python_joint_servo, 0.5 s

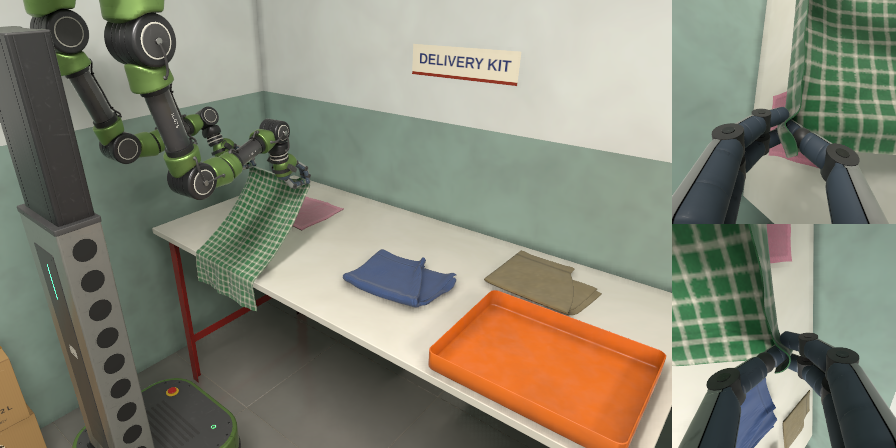R joints -6 7 98 -1 -97 5, 625 -174 1069, 74 1 -67, 67 0 74, 0, tips 0 -3 144, 12 5 146, -12 3 147. L joints 1 11 90 25 -97 -21, 625 110 1068, 63 -54 -56, -67 0 -75, 0, tips 0 3 145, 12 -4 147, -12 -3 147. Torso joints 843. Base. Camera -550 -1393 1704, 67 61 -43, 67 -75 -2
right.servo_j([-0.105, 0.129, 1.709, -0.012, -1.696, 0.094])
right.gripper.move(0.000)
right.move_thumb(0.000, -0.003, 0.144)
right.move_index(0.012, 0.005, 0.146)
right.move_middle(-0.012, 0.003, 0.147)
left.servo_j([0.023, 0.184, 1.566, 0.435, -1.689, -0.362])
left.gripper.move(0.000)
left.move_thumb(0.000, 0.003, 0.145)
left.move_index(0.012, -0.004, 0.147)
left.move_middle(-0.012, -0.003, 0.147)
torso.move(0.843)
base.move(0.000, 0.000, 0.000)

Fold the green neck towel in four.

right.servo_j([-0.104, 0.153, 1.755, -0.017, -1.703, 0.091])
right.move_thumb(0.000, 0.022, 0.128)
right.move_index(0.012, -0.016, 0.135)
right.move_middle(-0.012, -0.020, 0.135)
left.servo_j([0.023, 0.214, 1.612, 0.437, -1.709, -0.353])
left.move_thumb(0.000, -0.023, 0.128)
left.move_index(0.012, 0.019, 0.134)
left.move_middle(-0.012, 0.019, 0.134)
